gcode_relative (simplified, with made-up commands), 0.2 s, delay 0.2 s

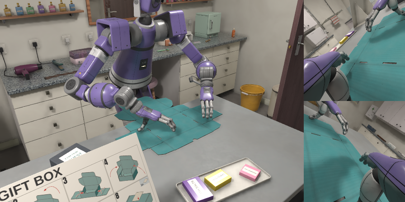R 446 -203 852, 15 12 -98, 73 66 19, 96, tips 14 -37 106, 21 130 107, 4 130 108, -13 131 105. L 462 80 852, 15 -13 -98, -73 66 -20, 96, tips 16 37 106, 21 -130 107, 4 -131 108, -13 -131 104. Base. Camera 1214 -752 1467, -74 51 -44, 58 82 -3

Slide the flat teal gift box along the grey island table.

T1 G91 G1 X-0.5 Y30.7 Z0.0
T1 M100 (thumb) 1.1 0.0 0.1
T2 G91 G1 X-0.6 Y31.4 Z0.2
